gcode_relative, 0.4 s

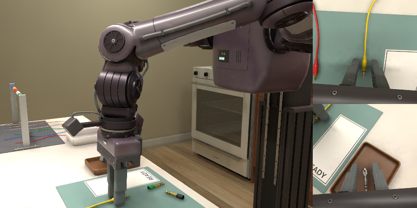R 553 98 22, 40 41 -82, 71 -70 0, 24. L 583 271 14, 5 1 -100, 9 -100 0, 24. Camera 720 808 298, -37 -91 -19, -93 38 0

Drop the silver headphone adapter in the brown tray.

T1 G91 G1 X-0.1 Y0.4 Z-0.1
T2 G91 G1 X0.4 Y-0.1 Z2.4
